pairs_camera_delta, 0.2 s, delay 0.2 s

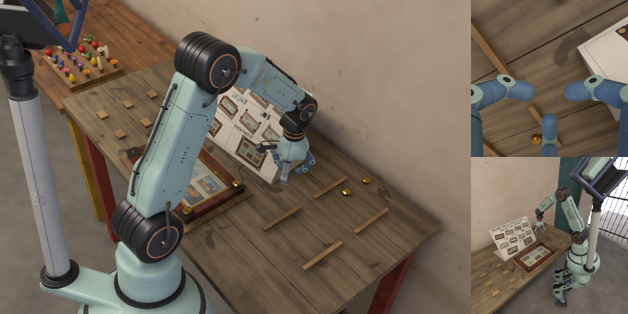R 152 49 1387, -2 72 70, 33 -65 68, 36, tips 0 -26 133, 23 13 132, -23 13 133. Base. Camera 1075, 1 -72 -69

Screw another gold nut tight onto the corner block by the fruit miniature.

position x=+105 y=-1 z=+3 rotation rx=+0.4 ry=-23.0 rz=-22.5 grip=+1 thumb thumb_x=+0 thumb_y=+0 thumb_z=+0 index index_x=+0 index_y=+0 index_z=+0 middle middle_x=+0 middle_y=+0 middle_z=+0 | base forward=+0 left=+0 turn_left=+0.0
